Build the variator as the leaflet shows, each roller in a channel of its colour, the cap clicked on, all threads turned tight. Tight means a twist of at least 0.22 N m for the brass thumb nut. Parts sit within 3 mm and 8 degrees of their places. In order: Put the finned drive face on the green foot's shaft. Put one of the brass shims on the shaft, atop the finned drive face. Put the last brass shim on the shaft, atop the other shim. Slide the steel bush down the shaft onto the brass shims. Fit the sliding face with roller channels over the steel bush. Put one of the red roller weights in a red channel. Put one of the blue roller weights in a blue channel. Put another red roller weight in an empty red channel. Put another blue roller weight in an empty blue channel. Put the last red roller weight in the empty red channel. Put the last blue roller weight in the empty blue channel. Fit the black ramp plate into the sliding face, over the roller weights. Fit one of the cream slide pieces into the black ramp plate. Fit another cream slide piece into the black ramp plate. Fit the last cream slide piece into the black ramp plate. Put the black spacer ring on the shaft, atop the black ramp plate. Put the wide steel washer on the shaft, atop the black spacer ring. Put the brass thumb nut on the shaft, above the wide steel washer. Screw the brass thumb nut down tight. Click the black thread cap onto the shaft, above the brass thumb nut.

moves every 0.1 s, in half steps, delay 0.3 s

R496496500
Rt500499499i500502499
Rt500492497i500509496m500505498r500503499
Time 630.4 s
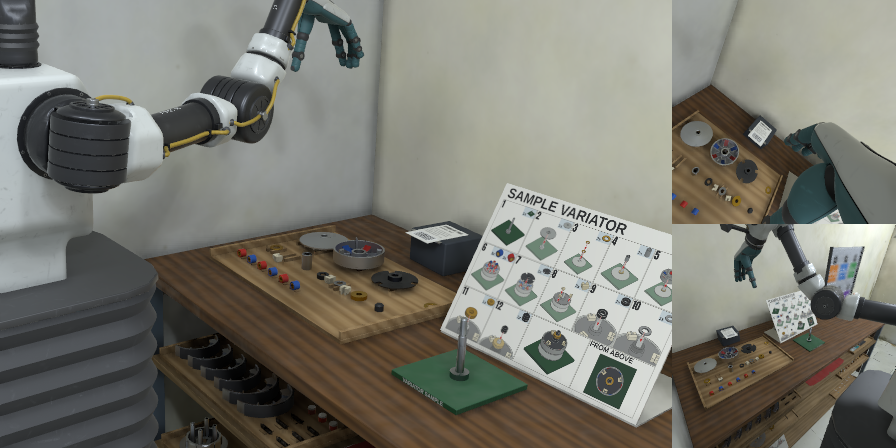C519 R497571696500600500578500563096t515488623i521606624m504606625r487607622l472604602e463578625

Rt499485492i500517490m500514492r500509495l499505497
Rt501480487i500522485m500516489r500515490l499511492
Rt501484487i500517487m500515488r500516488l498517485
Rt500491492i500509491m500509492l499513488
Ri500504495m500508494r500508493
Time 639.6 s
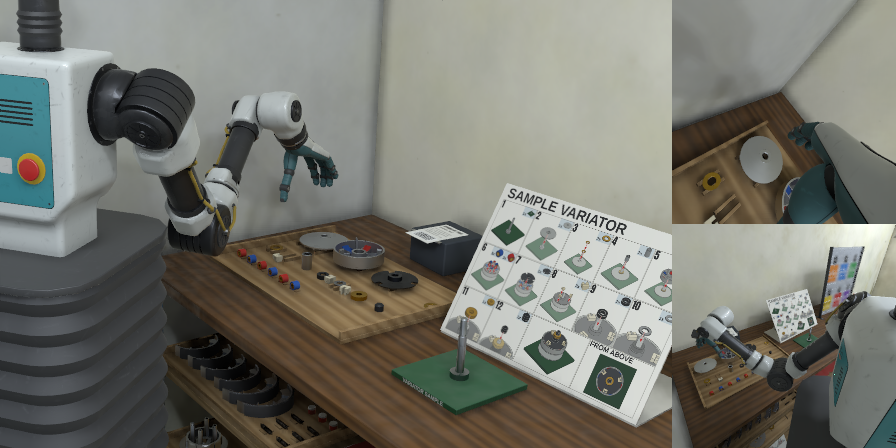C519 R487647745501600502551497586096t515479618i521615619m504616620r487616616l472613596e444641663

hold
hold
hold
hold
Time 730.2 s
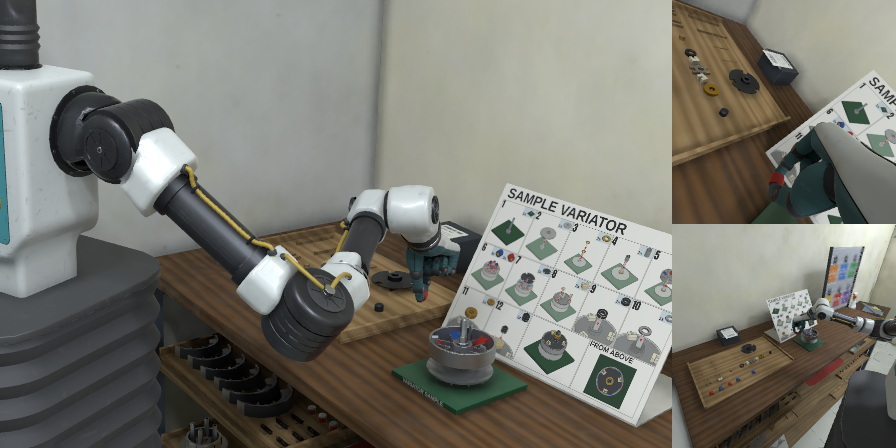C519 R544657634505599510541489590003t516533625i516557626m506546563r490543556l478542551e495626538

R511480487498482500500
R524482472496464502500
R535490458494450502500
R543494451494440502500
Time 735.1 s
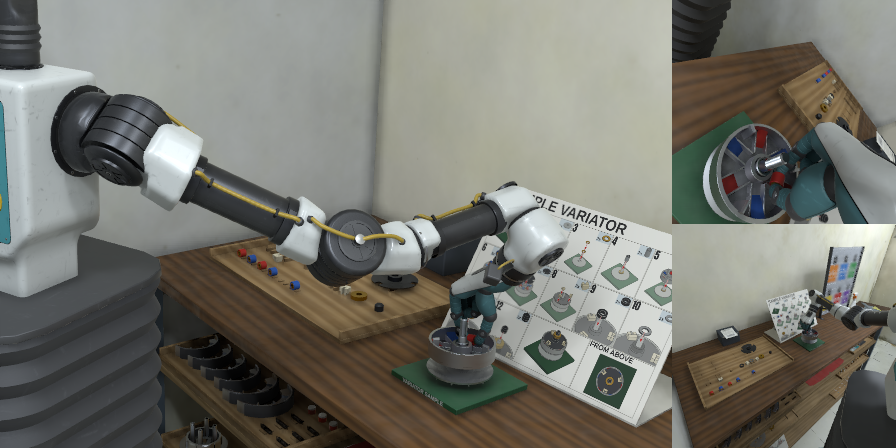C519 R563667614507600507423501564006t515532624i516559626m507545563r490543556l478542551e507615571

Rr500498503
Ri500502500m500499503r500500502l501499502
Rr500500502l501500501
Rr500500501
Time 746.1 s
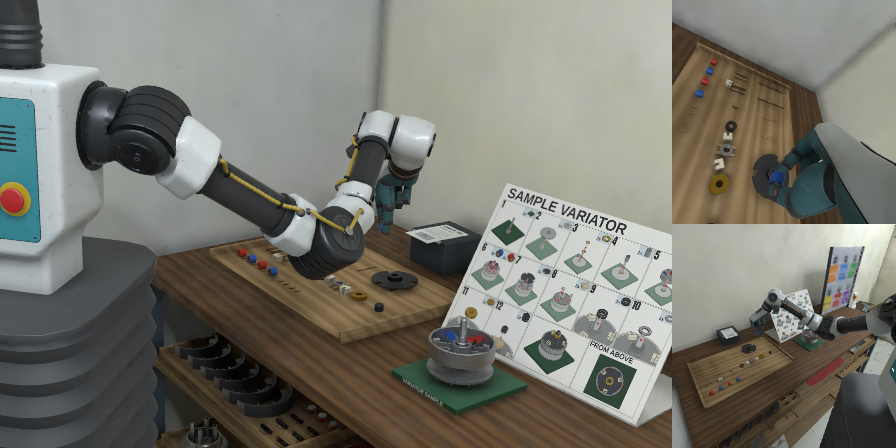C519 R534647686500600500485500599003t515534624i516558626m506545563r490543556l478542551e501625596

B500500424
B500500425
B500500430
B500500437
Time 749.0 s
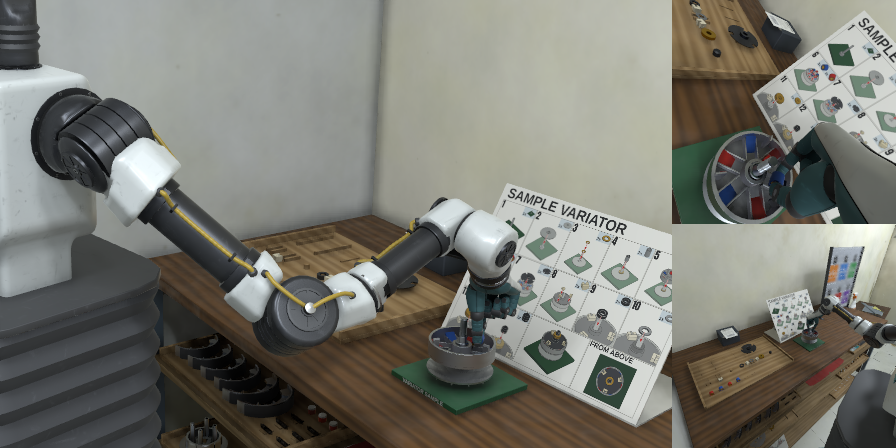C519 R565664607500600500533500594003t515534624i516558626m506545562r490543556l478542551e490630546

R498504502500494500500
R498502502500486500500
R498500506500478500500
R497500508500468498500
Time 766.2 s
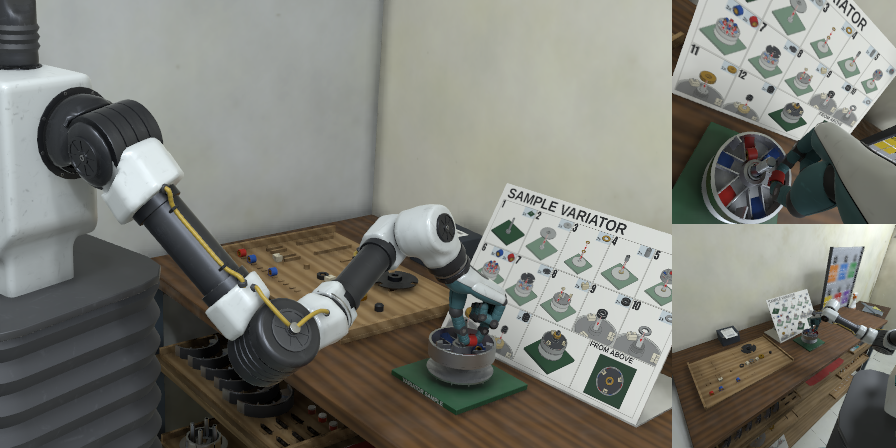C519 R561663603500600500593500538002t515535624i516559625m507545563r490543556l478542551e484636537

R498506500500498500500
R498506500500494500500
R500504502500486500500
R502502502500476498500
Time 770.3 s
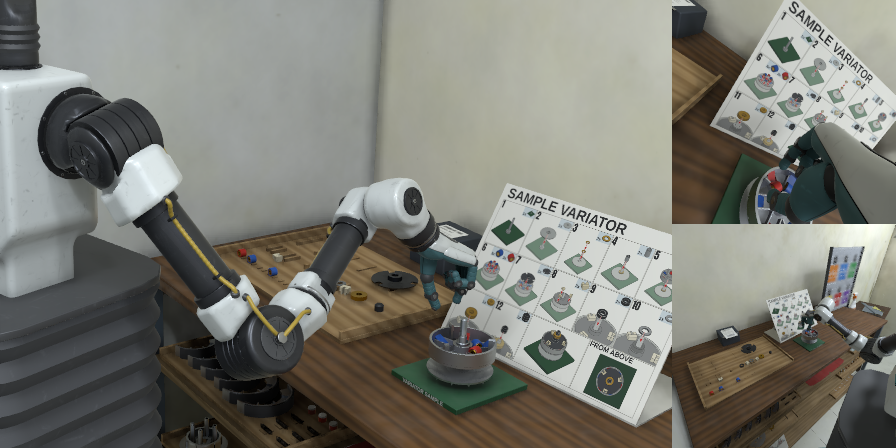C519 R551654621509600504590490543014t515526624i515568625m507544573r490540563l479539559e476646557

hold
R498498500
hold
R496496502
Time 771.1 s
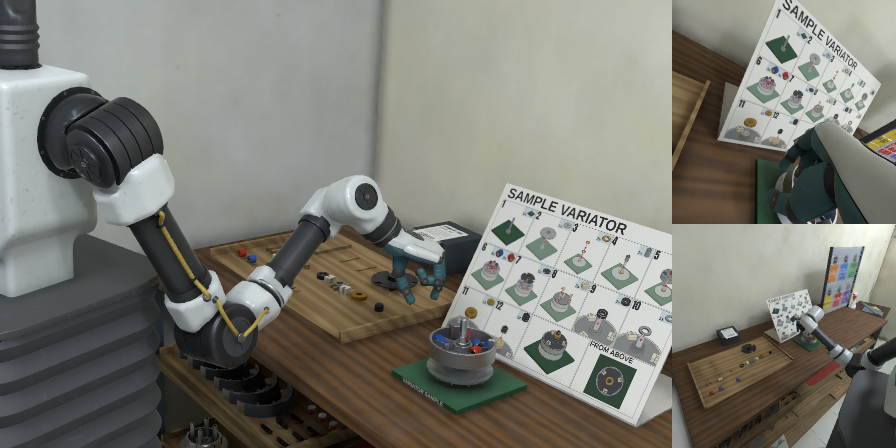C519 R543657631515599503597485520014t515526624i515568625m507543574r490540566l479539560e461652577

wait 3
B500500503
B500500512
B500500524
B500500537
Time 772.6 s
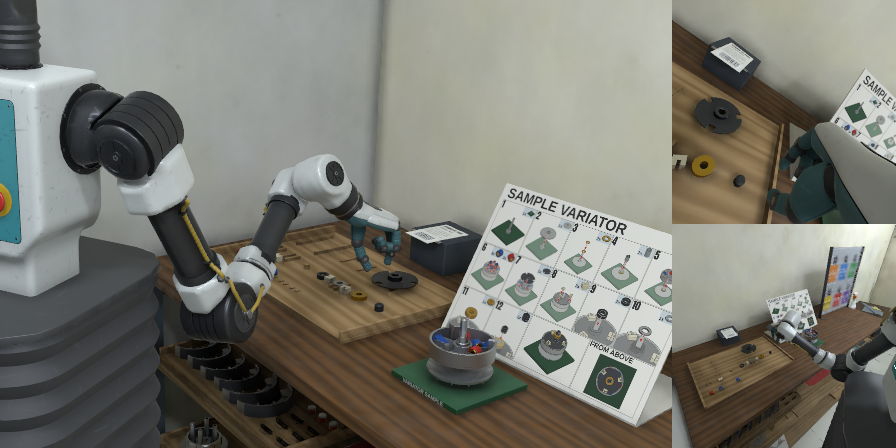C519 R521657676513599507586485549014t515526624i515568625m507543574r490540566l479539560e460652599

B500500567
B500500558
B500500547
B500500536
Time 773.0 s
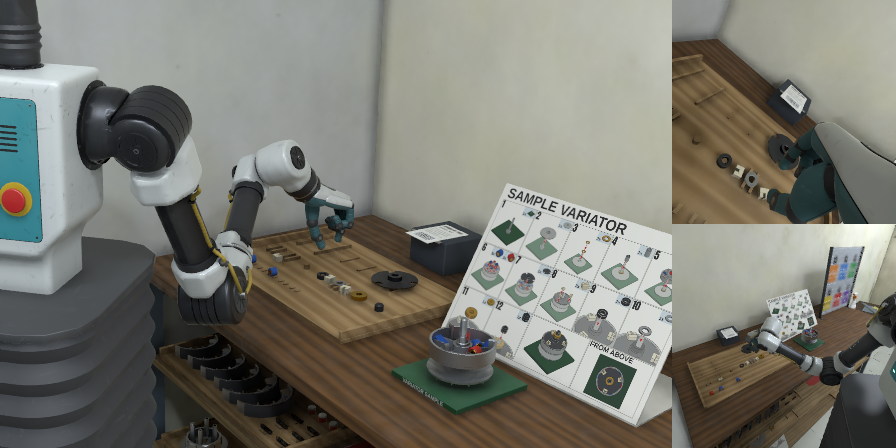C519 R498657701511599510573485567014t515526624i515568625m507543574r490540566l479539560e455652613

B500500524
B500500511
hold
hold
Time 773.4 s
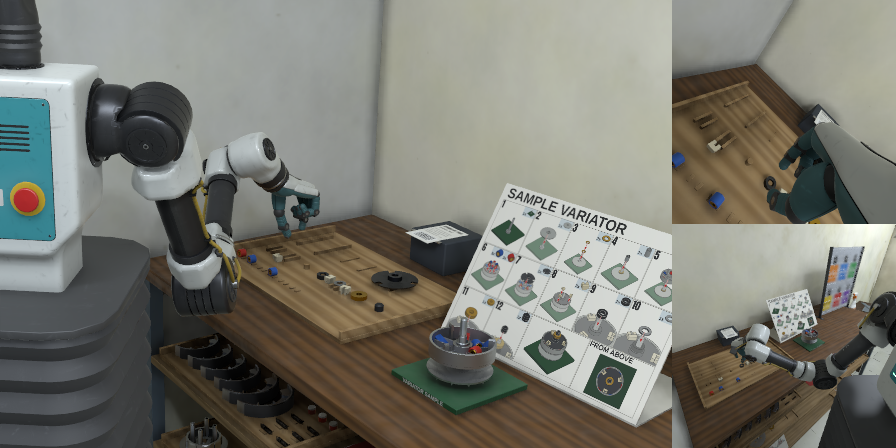C519 R484657713510599511565485574014t515526624i515568625m507543574r490540566l479539560e451652620

R484506499502512498500 B500500500
R468516502504526496500
R454526503504534494500
R454532503504534494500
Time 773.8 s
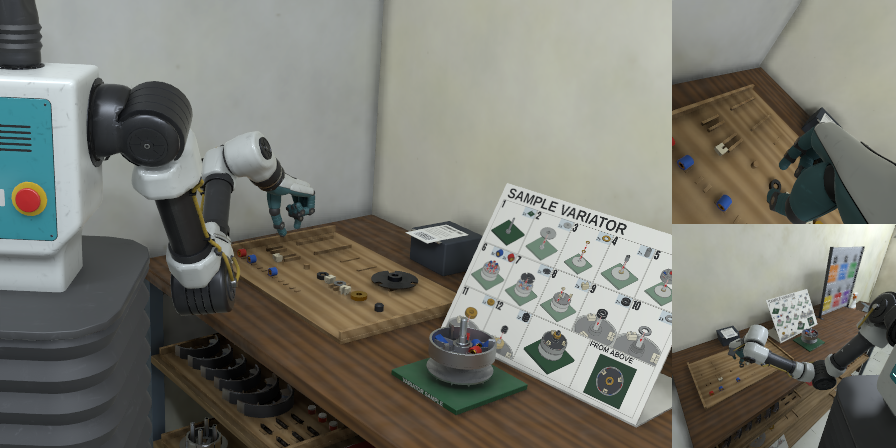C519 R484657713510599511565485574014t515526624i515568625m507543574r490540566l479539560e451652620

R468546502504522496500
R484552501502510498500
R496538498
hold
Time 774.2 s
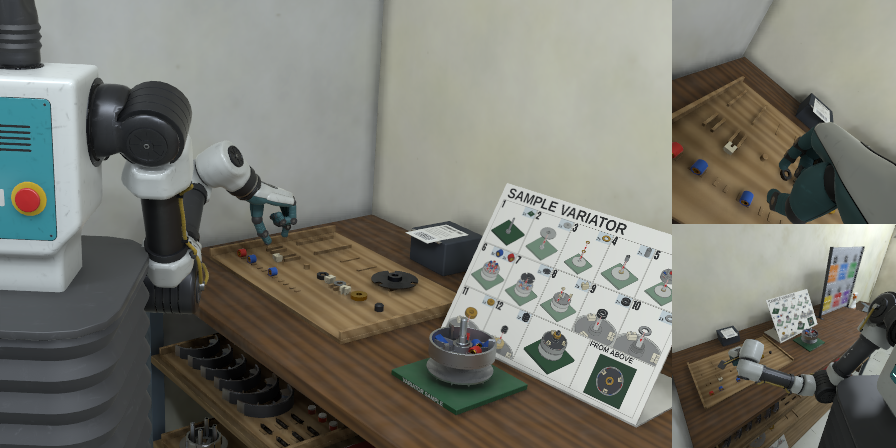C519 R476663714515598511579481558014t515526624i515568625m507543574r490540566l479539560e438652622

hold
hold
R498514500
R500534500
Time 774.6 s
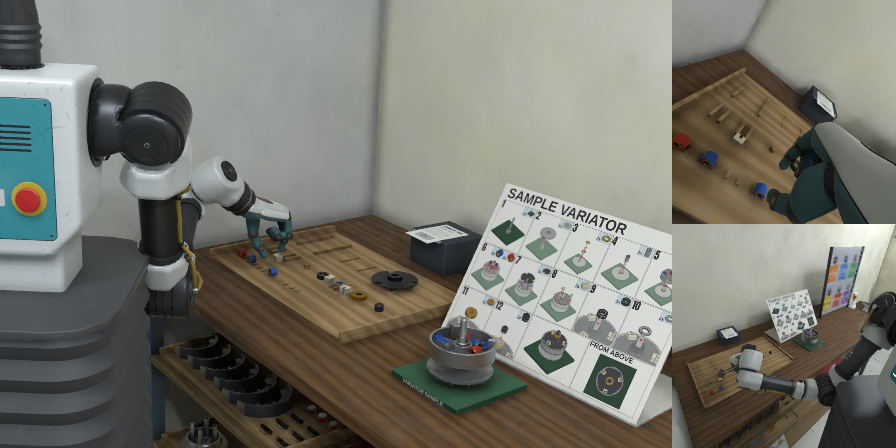C519 R475669714516598512580480557014t515526624i515568625m507543574r490540566l479539560e435653619

R500546498
R500542498t500505500i500495500
R498528500
R498514500i500495500
Rt500504500i501495500
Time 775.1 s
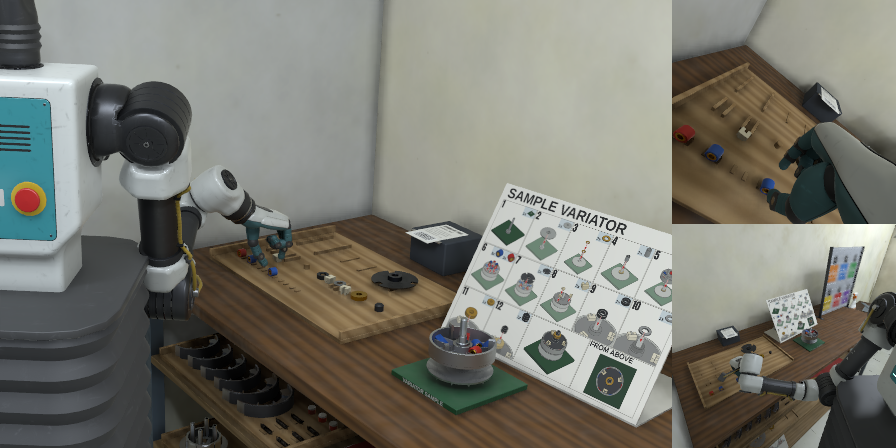C519 R475675714516598511580480557014t515526624i515568625m507543574r490540566l479539560e435654618

R498500498t500504500i501495500
Rt500504500i501495500
Rt500501500i500498500
Rt500505498i500494498m500500499r500500499l500500499
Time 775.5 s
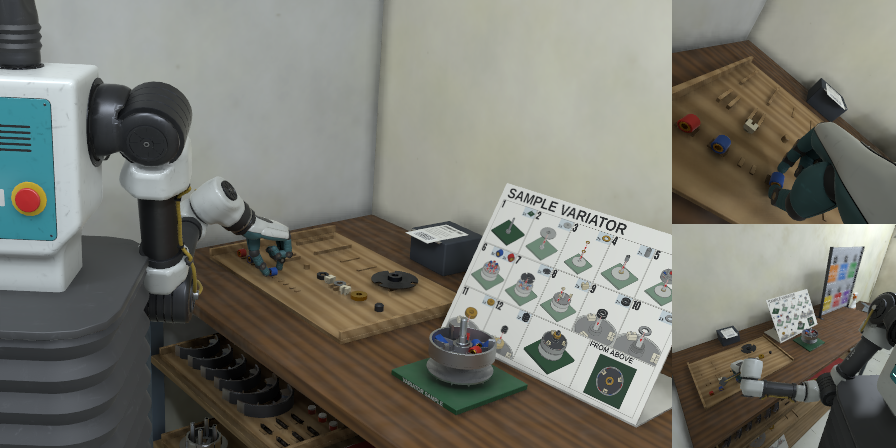C519 R475680714516598512580480557006t515531624i516562626m507543574r490540566l479539560e436654617

Rt500509497i501490496m500500497r500500497l501500497
Rt501511497i502489496
Rt501511497m500500497r500500497l501501497
Rt501512497m500500497r500500497l501501497
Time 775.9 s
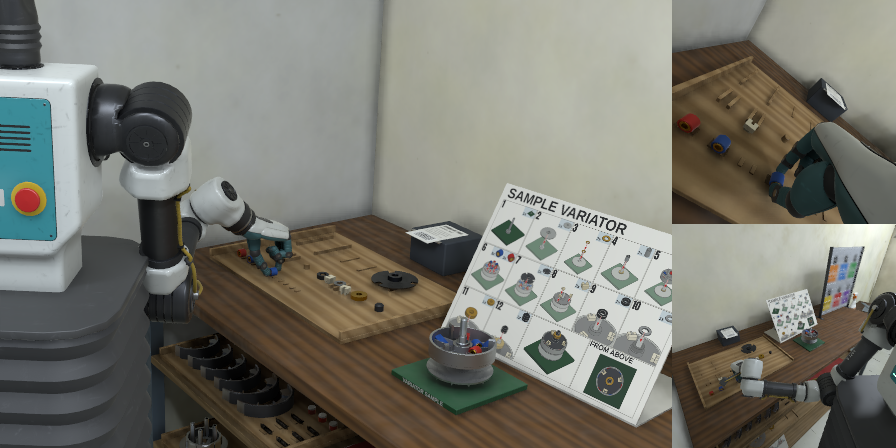C519 R475680714516598512580480557003t515533624i516559626m507543574r490540566l478539560e436654617

Rm500500497
Rm500500497r500500497l500500498
hold
Rm500500497r500501497l500500498
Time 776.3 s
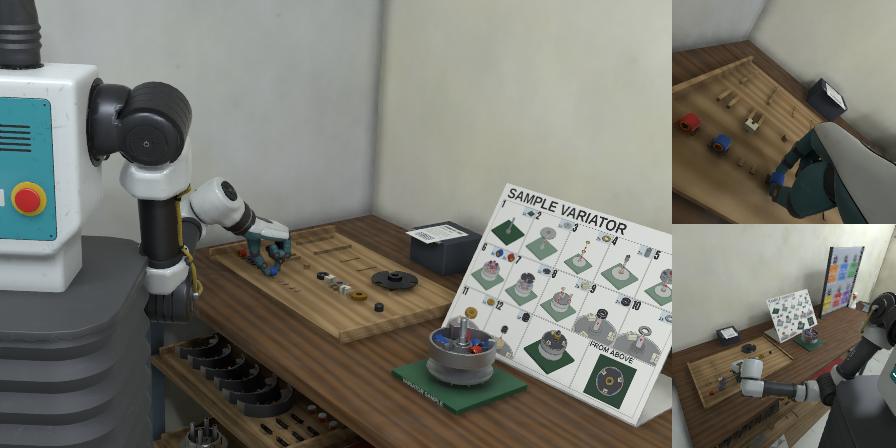C519 R475680714516598512580480557002t515534624i516558625m507543570r490540562l479540556e436654617

hold
Rt501511496m500500497l500501498
Rm500501498r499501499
hold
R500498498
Rm500501499r500501499l500501499
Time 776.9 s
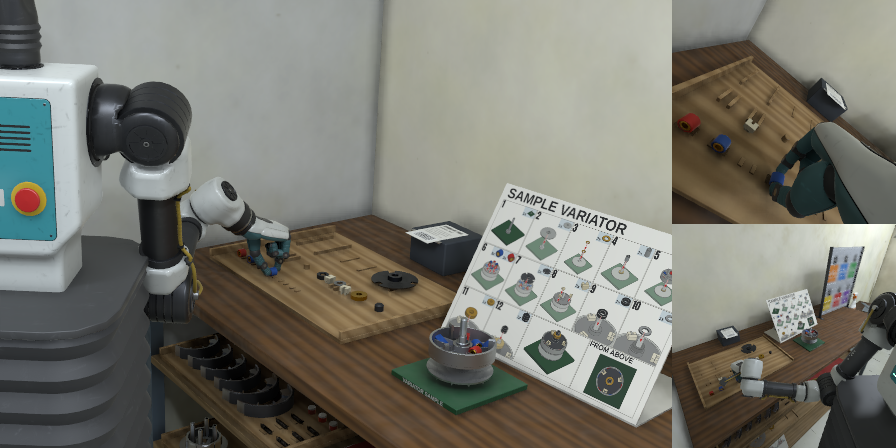C519 R475680714516598512580480557002t515534624i516558625m507544564r490541557l479541552e436654617

hold
hold
R502476498500502500500
R508452495
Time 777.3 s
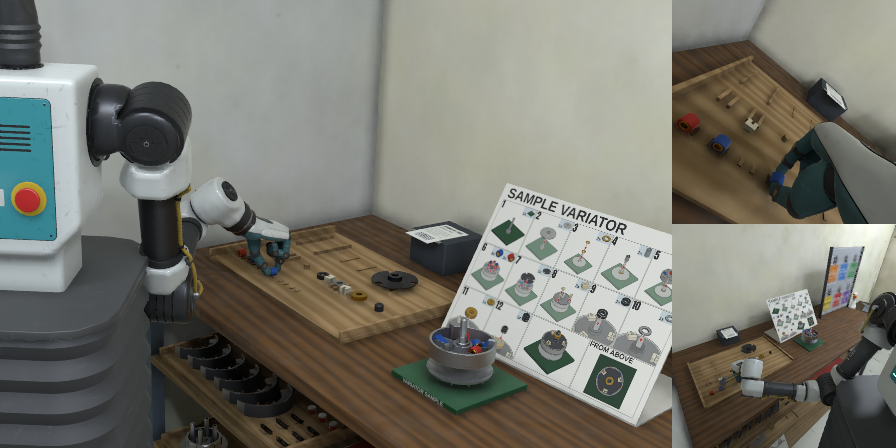C519 R475680714516598512580480557003t516534624i516558625m507545563r490542556l478542551e436654617

R529428488498508504500
R551418479495512508500
R568412472493516510500
R576414469493518510500
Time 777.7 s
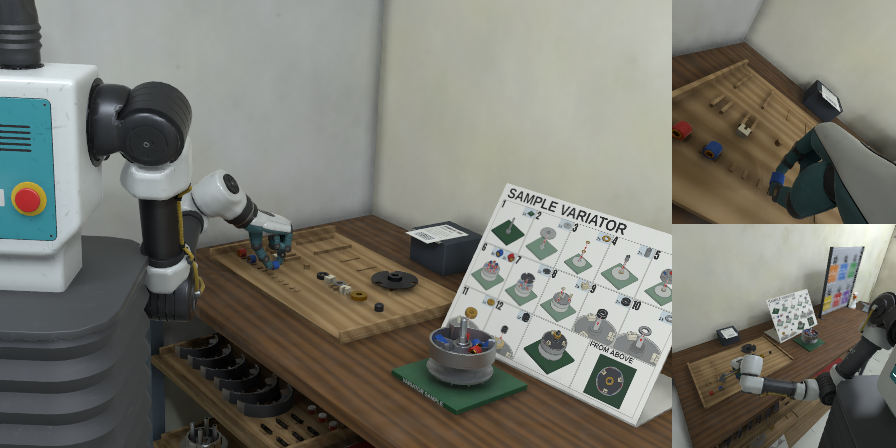C519 R477675713516598511581481556003t515534624i516558625m507545563r490542556l478542551e436654618

R574416469493518510500
R572420471493516510500
R558434474495514510500
R541450481495510508500
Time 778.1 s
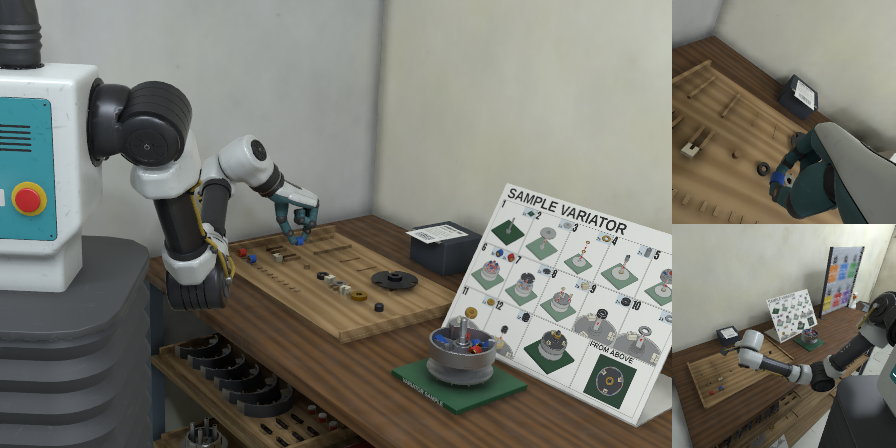C519 R492657708509599505588489546003t515534624i516558625m507545563r490542556l478542551e453649624

R521470489
hold
hold
hold
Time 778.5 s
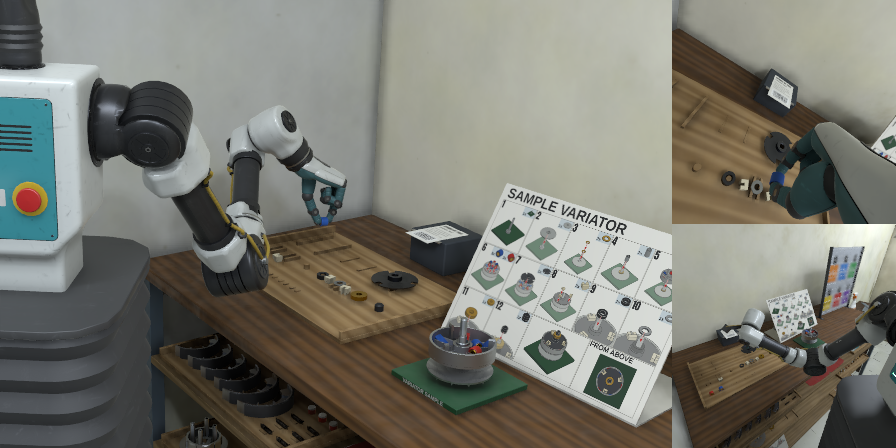C519 R501647704504600502592495540003t515534624i516558625m507545563r490542556l478542551e463645627

B500500497
R498496498 B500500489
B500500477
B500500464
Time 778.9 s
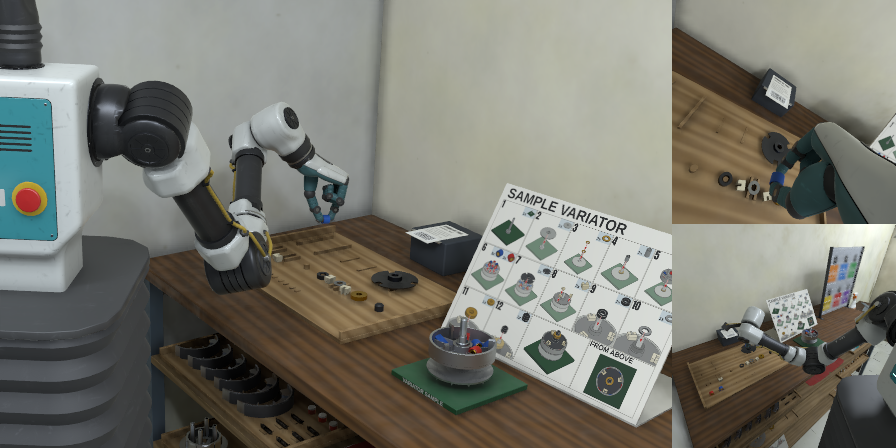C519 R502647704504600502592495540003t515534624i516558625m507545563r490542556l478542551e464644628

B500500452
B500500443
B500500434
B500500428
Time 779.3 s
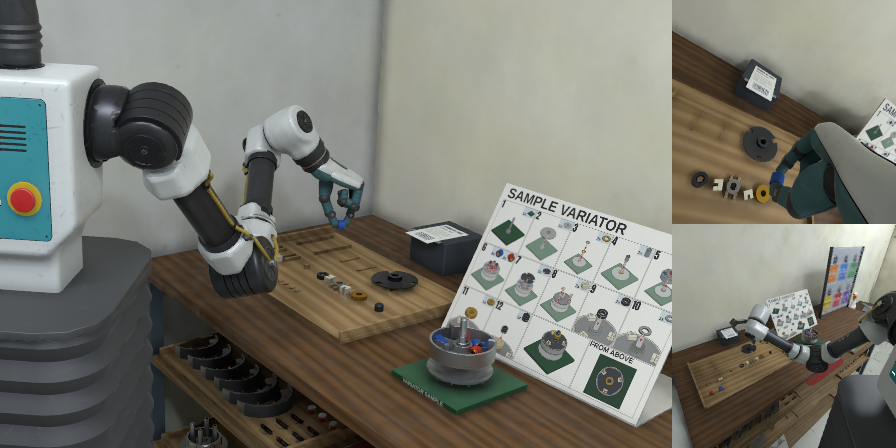C519 R511647695505600501595495532003t515534624i516558625m507545563r490542556l478542551e467644623

B500500424
B500500422
B500500422
B500500425
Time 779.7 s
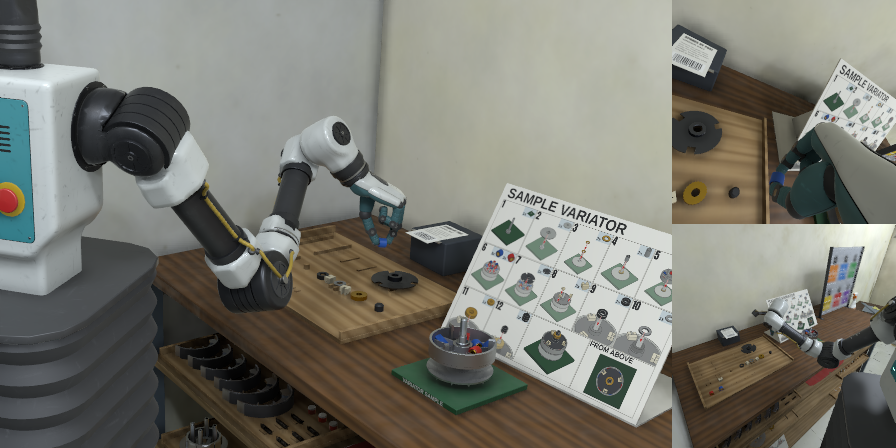C519 R531647669505600500599495513003t515534624i516558625m507545563r490542556l478542551e473644608

B500500430
B500500437
B500500445
Rt502511497r500501500 B500500454
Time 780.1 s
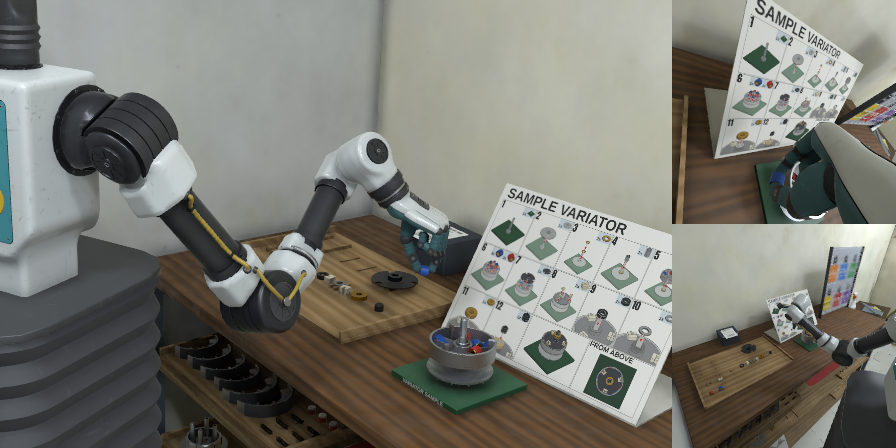C519 R547647631505600499599495487003t515534624i516558625m507545563r490542556l478542551e476644584

B500500466
B500500479
B500500491
hold
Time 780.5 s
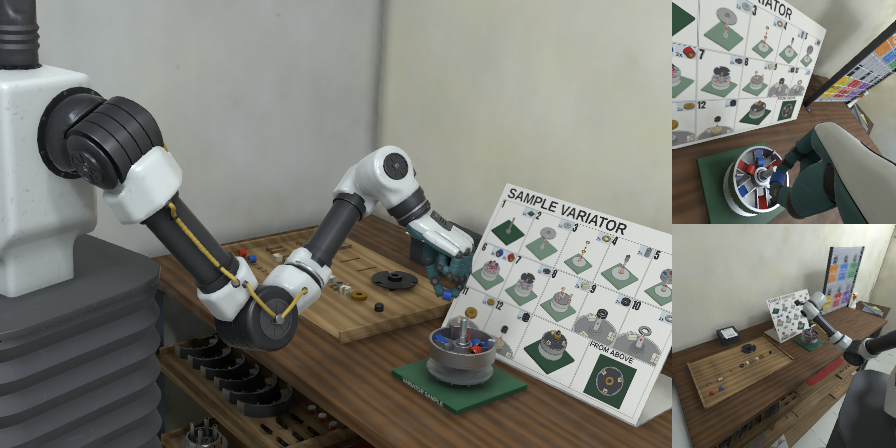C519 R552647610504600499597495475003t516534624i516558625m507545563r490543556l478542551e476644575

hold
R505512492500504502500 B500500500
R511528483502506504500
R516544477504508506500
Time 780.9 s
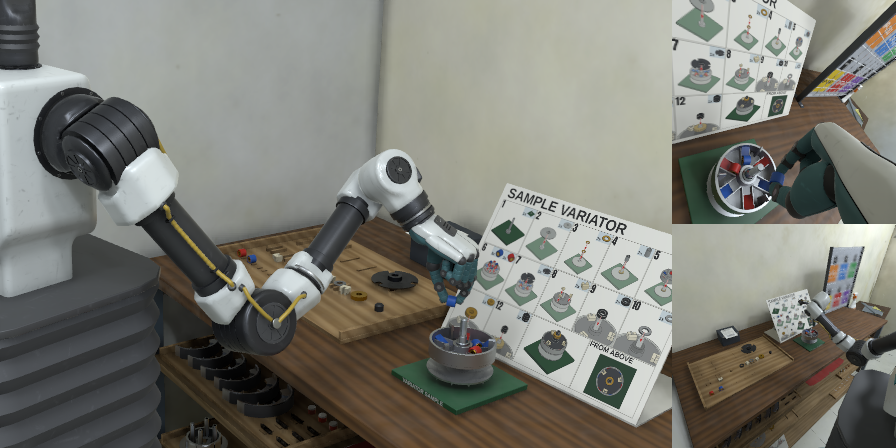C519 R553647606505600498596495472003t516534624i516558625m507545563r490543556l478542551e475644571

R513550479504506506500
R507552488
R500546496
R496528500
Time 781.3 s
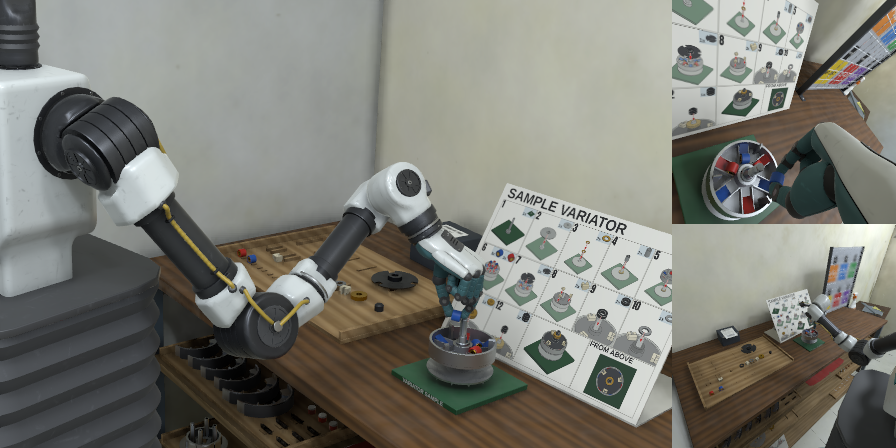C519 R555653603501600500595499468003t516534624i516558625m507545563r490543556l478542551e476644568

hold
hold
R498496500
hold
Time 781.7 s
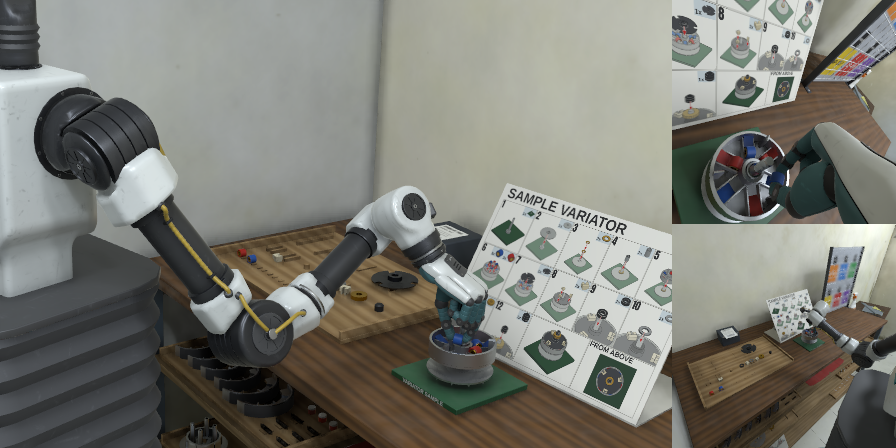C519 R556662602500600500595500467003t516534624i516558625m507545563r490543556l478542551e475646564

R500500502
R502506502
R504512502
R502514500
R498512500
R496508500
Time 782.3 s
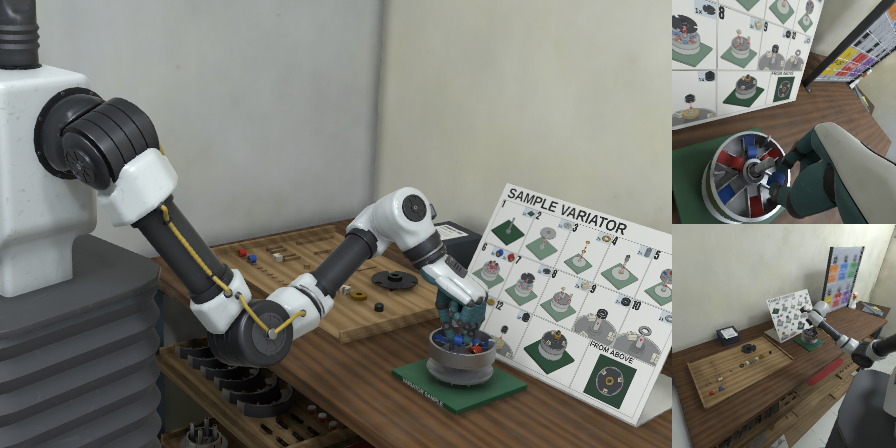C519 R557662602500600500595500467003t516534624i516558625m507545563r490543556l478542551e474646565

R498506500500498500500
R500504500500494500500
R500502498500486500500
R502502498500476500500
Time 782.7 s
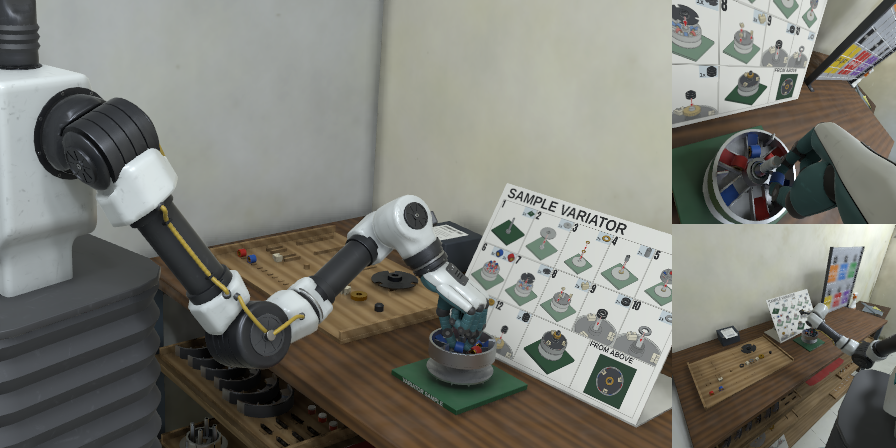C519 R557666603500600500595500468003t516534624i516558625m507545563r490543556l478542551e474646564

R504504498498468500500
R506504498498462500500
R508504501498454500500
R512500501498444500500
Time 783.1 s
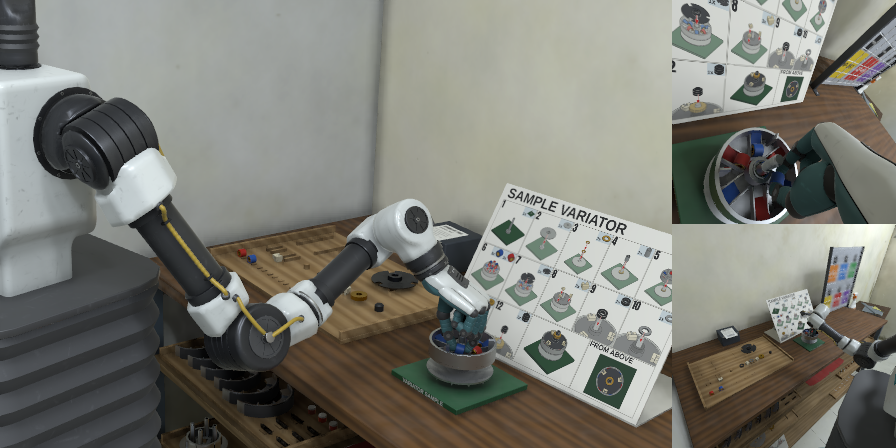C519 R558666602500600500597500476003t516534624i516558625m507545563r490543556l478542551e474646562

R512498503498436500500
R512496503500432500500
R512496505502432500500
R512496507502434500500
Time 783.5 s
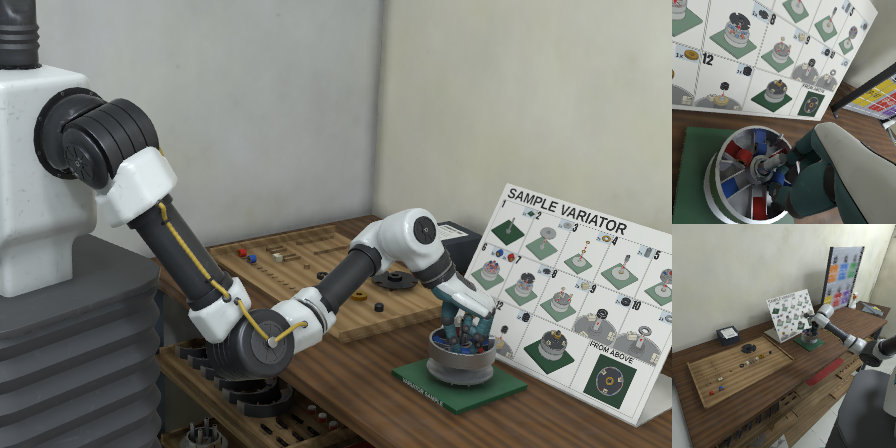C519 R560668602500600498599500512003t516534624i516558625m507545563r490543556l478542551e477644550

R509496509502434498500
R509496511502434498500
R507496511502446500500
R504496506502470500500
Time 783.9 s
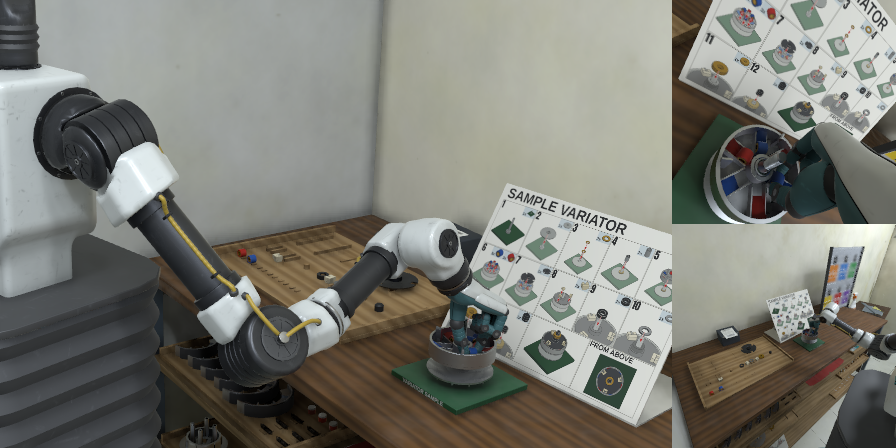C519 R563668603501600498584501554003t516534624i516558625m507545563r490543556l478542551e483638540

hold
hold
hold
Rt500506498i500495498
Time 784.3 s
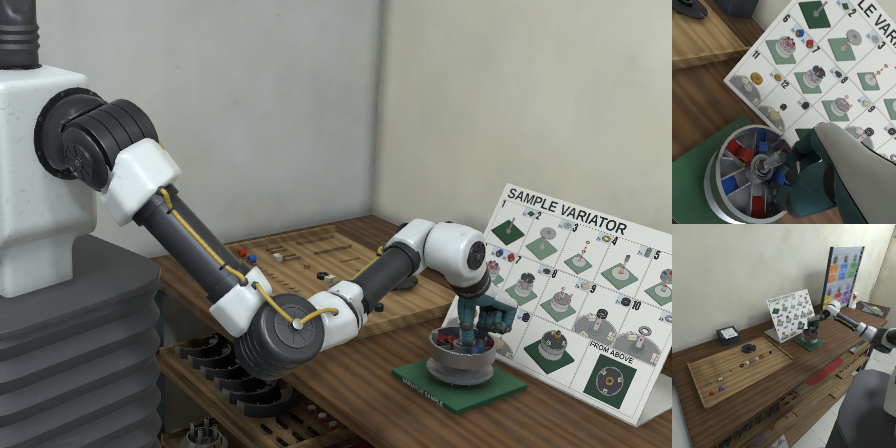C519 R564668605501600499564500577003t516534624i516558625m507545563r490543556l478542551e486634539

Rt501500500i500499500
R498496502t500498500i500502500
Rt500496500i500504500
hold
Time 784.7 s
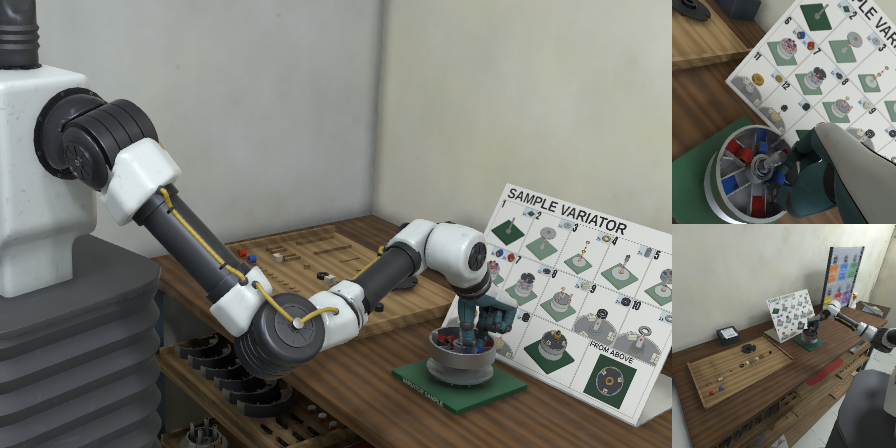C519 R564668605501600499564500577003t516534624i516558625m507545563r490543556l478542551e486634539

hold
Ri500502500
hold
hold
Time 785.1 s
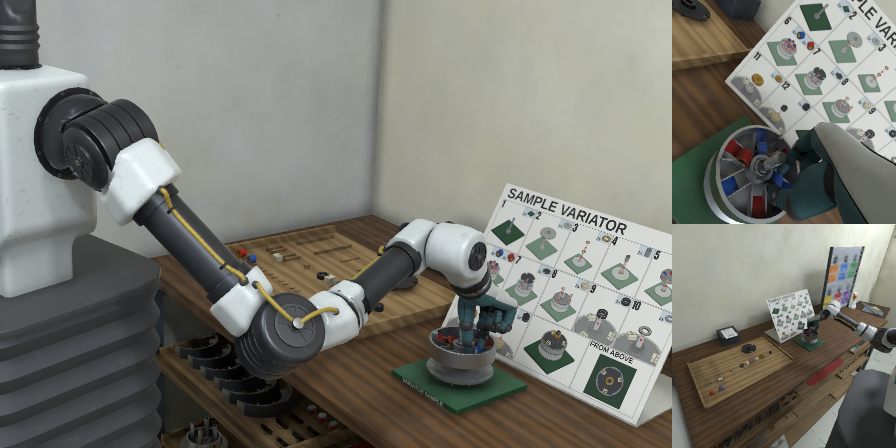C519 R564668605501600499564500577008t516530624i516561625m507545563r490543556l478542551e486634539

hold
Rt500499500
hold
Ri500502501
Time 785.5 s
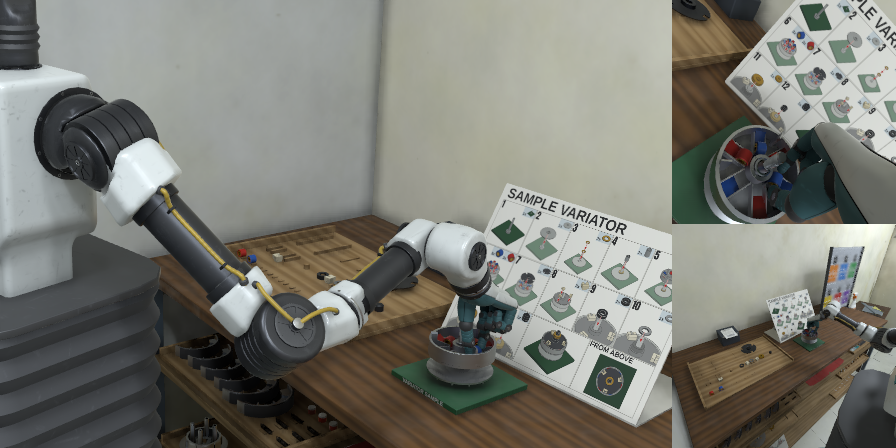C519 R564668605501600499564500577009t516530624i516562625m507545563r490543556l478542551e486634539

hold
hold
hold
hold
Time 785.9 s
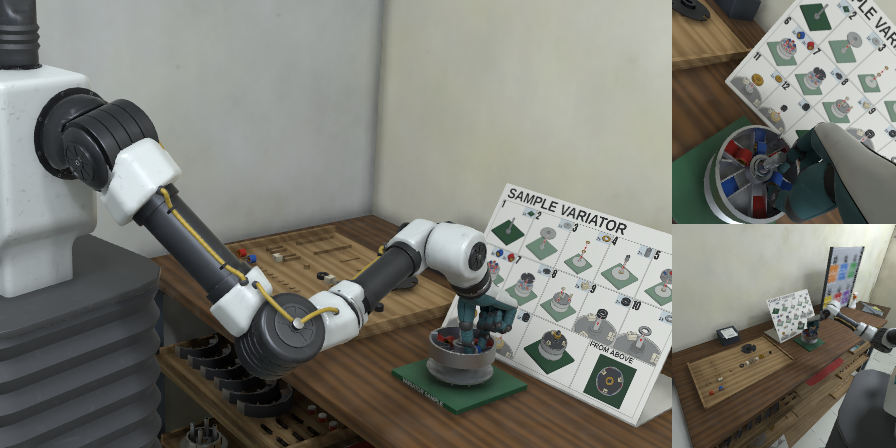C519 R564668605501600499564500577009t516530624i516562625m507545563r490543556l478542551e486634539

hold
R496472500t500498501
R496446502
R493422512500504500500t500500501m500499502r500499501l500499501
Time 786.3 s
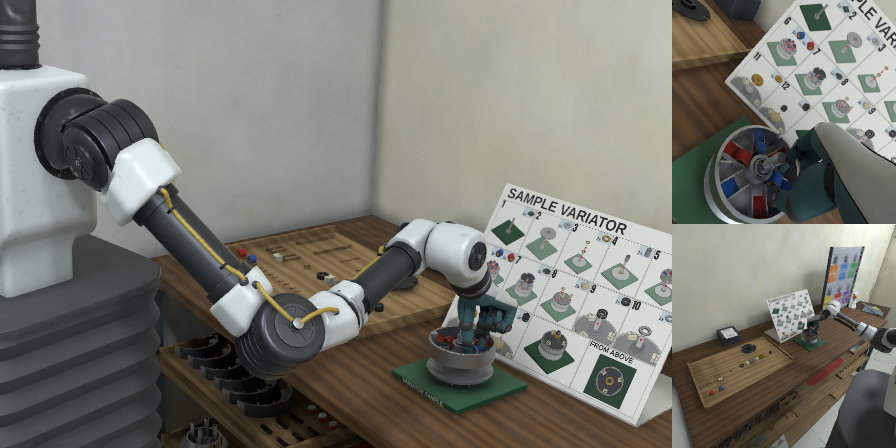C519 R564668605501600499564500577010t516530624i516563626m507545563r490543556l478542551e486634539

R488418525502512500500t499498500i499503500m500499505r500500503
R479440549506524500500m499500506r500498506l500499504
R469470572508532499500m500500503r500499503l501499503
R462496592510540499500m500498505r500497504l501499506
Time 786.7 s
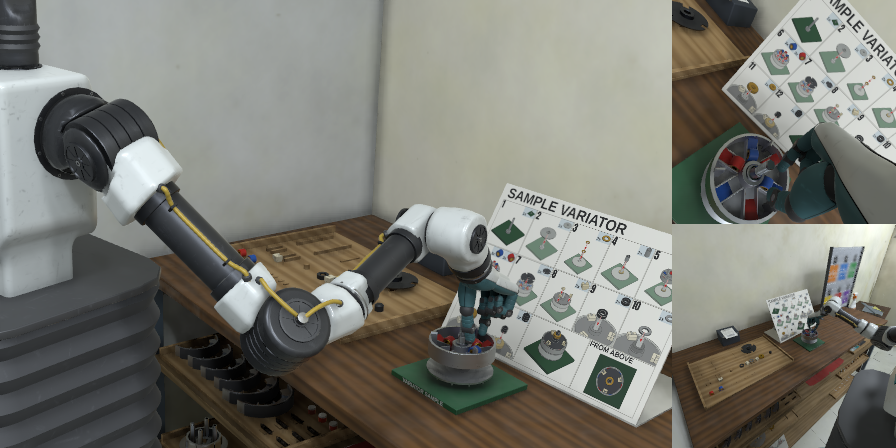C519 R564659605501600500565499576012t516528625i516564626m507545563r490543556l478541551e488632538

R461506598512544497500m500498504r500498504
R459512600512544497500m499500505l500499504
R457514599510544495500m500500502l500500502
R459514598510544495500m500501502r500501501
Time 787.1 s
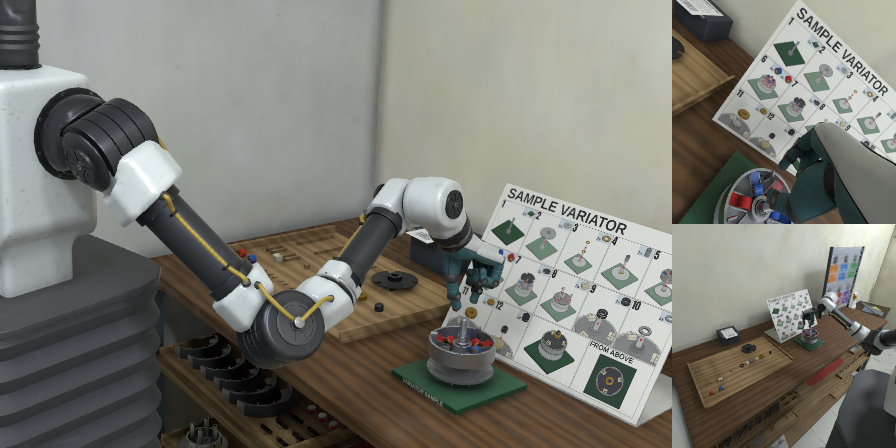C519 R559652618502600505579495562014t515526625i515567626m507544569r490541561l478540555e484638553

R460514592509542493500r500501501
R467510576509534493500
R474506556504526494500
R486502529502514496500
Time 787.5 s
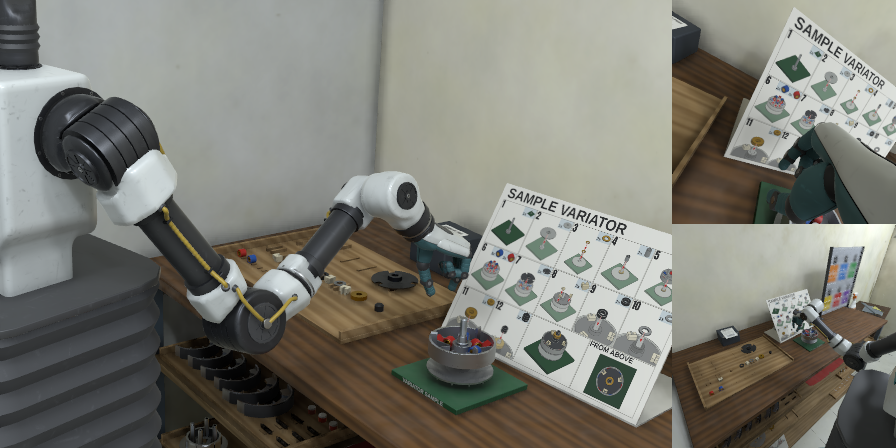C519 R551655638507599511593490535014t515526625i515567626m506543573r490540565l478539559e470646579

hold
hold
hold
hold
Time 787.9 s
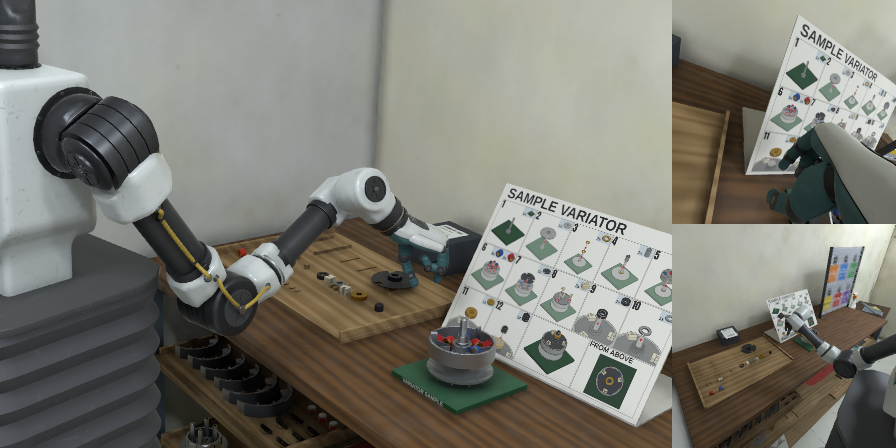C519 R546657650513598513598485516014t515526625i515567626m506544574r490540566l478539559e460645592

R496496502 B500500503
B500500512
B500500524
B500500537
